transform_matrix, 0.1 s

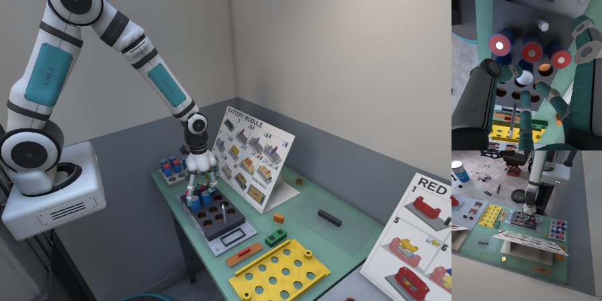R 471 -25 105, -1 -2 -100, 78 -62 0, 31, tips 0 -24 146, 90 -29 145, 13 18 145, -16 19 146, -90 -29 145. Base. Camera 234 -721 656, 38 78 -49, 87 -48 -10
matrix: 0.622 0.783 -0.014 0.471 0.782 -0.623 -0.016 -0.025 -0.021 -0.001 -1.000 0.105; gripper: 0.031; thumb: 0.000 -0.024 0.146; index: 0.090 -0.029 0.145; middle: 0.013 0.018 0.145; ring: -0.016 0.019 0.146; little: -0.090 -0.029 0.145
base: 0.000 0.000 0.000

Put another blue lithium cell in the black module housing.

matrix: 0.669 0.743 -0.012 0.471 0.743 -0.669 -0.007 0.001 -0.013 -0.004 -1.000 0.130; gripper: 0.046; thumb: 0.000 -0.031 0.146; index: 0.103 -0.033 0.137; middle: 0.017 0.024 0.146; ring: -0.019 0.025 0.146; little: -0.106 -0.034 0.135
